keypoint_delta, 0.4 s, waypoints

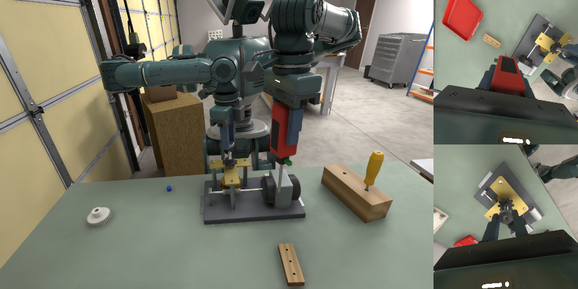R 15 312 562, 1 100 0, 47 0 88, 28. L 125 206 397, 0 100 -1, -28 1 96, 42. Base. Camera 526, -3 49 87, 100 6 0

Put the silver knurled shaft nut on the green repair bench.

R455508487509500527490500472 L500499500503500491497500510 B500500500
